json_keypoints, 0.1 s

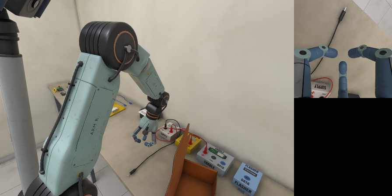R 331 131 121, -26 13 -96, -4 99 14, 25, tips 0 -21 133, 18 10 133, -18 10 133. Base. Camera -26 -288 629, 61 67 -43, 74 -67 1
{"arm": {"points": [362.2, 116.2, 235.9, 331.9, 109.2, 117.8, 330.0, 153.6, 124.2], "thumb": [0.0, -20.6, 132.8], "index": [17.5, 10.0, 132.7], "middle": [-17.9, 10.1, 132.9]}, "base": [0.0, 0.0, 0.000]}

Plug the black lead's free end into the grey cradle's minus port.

{"arm": {"points": [358.3, 113.6, 218.4, 324.4, 102.4, 101.7, 315.8, 145.9, 108.6], "index": [17.6, 10.0, 132.7], "middle": [-18.0, 10.0, 132.8]}, "base": [0.0, 0.2, 0.000]}
